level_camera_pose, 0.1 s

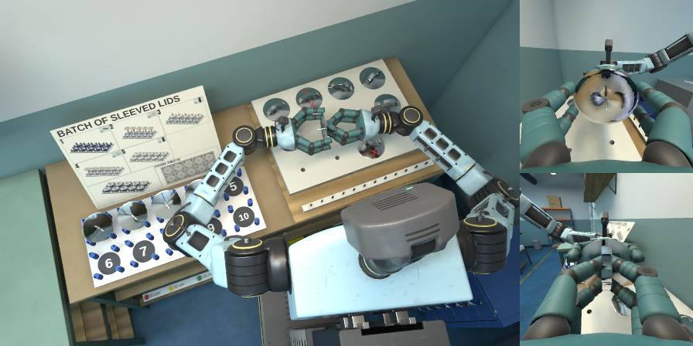R 197 1027 528, -100 0 -10, -10 0 100, 0, tips 18 -4 130, 19 6 130, -19 5 129, -19 -5 128. L 178 1027 524, 99 -5 14, 14 -3 -99, 78, tips 19 47 131, 19 -48 131, -19 -48 131, -19 47 131. Base. Camera 2057, 0 93 36, 100 0 0
R549757382400500490490500600000t500500500i500500500m500500500r500500500 L544757381599495514514497401078t500500500i500500500m500500500r500500500 B500500500

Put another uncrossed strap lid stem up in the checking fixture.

Rt500507497i500489495m500492496r500508497 L544757381599495514514497401061t499489500i500516500m500516500r500486500
